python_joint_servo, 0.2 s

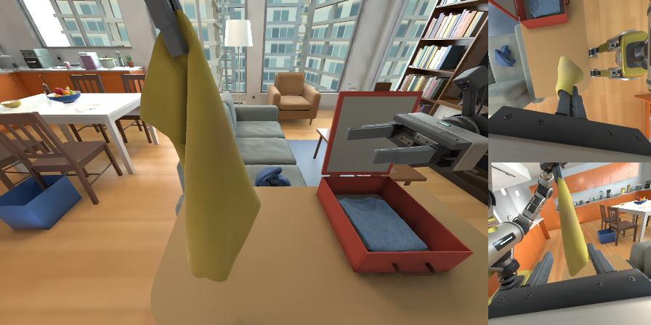R joints 115 80 -114 107 -1 64 -88, 381 -197 407, 0 100 -9, 100 0 0, 65. L joints 129 26 -79 77 129 -109 136, 382 78 542, 0 -25 -97, -94 34 -9, 3. Torso joints 432. Base. Head 0 34. Camera 128 0 543, 83 0 -56, 0 -100 0
right.servo_j([2.006, 1.405, -1.984, 1.876, -0.023, 1.120, -1.532])
right.gripper.move(0.065)
left.servo_j([2.248, 0.459, -1.381, 1.342, 2.256, -1.902, 2.378])
left.gripper.move(0.003)
torso.move(0.432)
base.move(0.000, 0.000, 0.000)
head.move(0.001, 0.599)

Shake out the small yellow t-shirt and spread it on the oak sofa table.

right.servo_j([2.008, 1.404, -1.984, 1.875, -0.023, 1.121, -1.531])
left.servo_j([2.243, 0.451, -1.375, 1.330, 2.252, -1.909, 2.225])
left.gripper.move(0.000)
head.move(0.001, 0.600)
